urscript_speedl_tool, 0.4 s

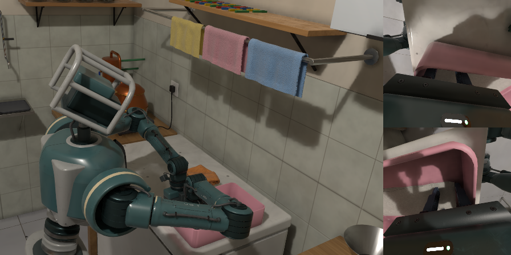R 67 902 1194, -1 99 13, -84 6 -54, 39. L 24 905 1270, 11 99 -7, 85 -5 53, 39. Base. Camera 927, 3 39 92, 100 -8 0

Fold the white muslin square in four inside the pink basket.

speedl(in_tool([0.001, 0.001, 0.005, 0.00, 0.00, 0.00]), a=5) # right
rq_move(165) # right
speedl(in_tool([0.001, 0.000, 0.004, 0.00, 0.00, 0.00]), a=5) # left
rq_move(165) # left
set_base([0.000, 0.000, 0.000])
